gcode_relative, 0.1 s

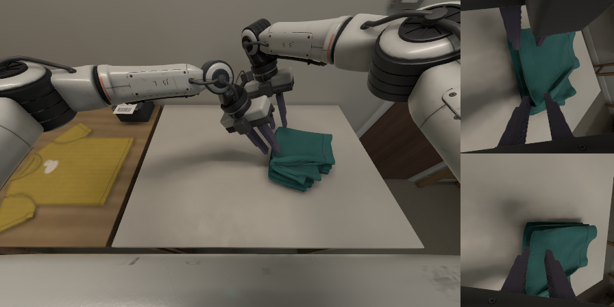R 542 -164 903, -22 -38 -90, -29 -85 44, 28. L 438 -123 902, -12 -59 -80, -30 -74 60, 28. Base. Head 0 54. Camera 143 0 1289, 58 0 -81, 0 -100 0

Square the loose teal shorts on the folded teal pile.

T1 G91 G1 X0.6 Y0.8 Z5.9 A1.4 B-0.5 C0.1 S28.4
T2 G91 G1 X0.1 Y0.9 Z5.2 A0.6 B0.0 C0.0 S28.3
